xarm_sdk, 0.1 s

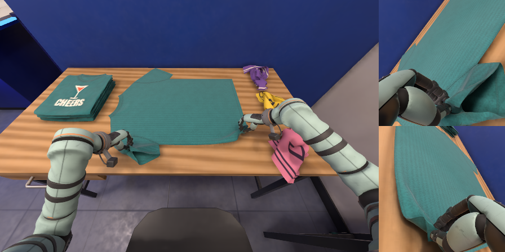R 482 -242 864, 0 0 -100, 70 72 0, 0, tips 15 37 102, 18 49 106, 6 48 105. L 386 235 888, 0 0 -100, -97 26 0, 0, tips 14 -39 101, 19 -47 105, 7 -46 104. Base. Head 0 45. Camera 147 0 1343, 60 0 -80, 0 -100 0
right.set_servo_cartesian([481.5, -241.6, 863.7, -180.0, -0.2, 135.7])
right.set_gripper_position(0)
right.move_thumb(15.3, 36.8, 101.6)
right.move_index(17.8, 49.4, 105.5)
right.move_middle(6.0, 48.1, 105.1)
left.set_servo_cartesian([386.1, 234.9, 887.6, 180.0, 0.0, -105.0])
left.set_gripper_position(0)
left.move_thumb(13.7, -39.3, 100.9)
left.move_index(19.1, -47.3, 105.0)
left.move_middle(6.9, -45.7, 103.9)
base.move(0.0, 0.0, 0.0)
head.move(0.0, 44.9)

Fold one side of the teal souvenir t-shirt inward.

right.set_servo_cartesian([484.8, -242.9, 869.0, -180.3, 0.1, 136.7])
right.move_thumb(18.5, 67.4, 81.5)
right.move_index(15.8, 21.9, 90.2)
right.move_middle(4.3, 34.2, 97.2)
left.set_servo_cartesian([396.2, 235.6, 905.1, 180.0, 0.0, -105.0])
left.move_thumb(18.2, -67.4, 81.7)
left.move_index(15.4, -21.7, 89.9)
left.move_middle(4.2, -34.8, 98.5)
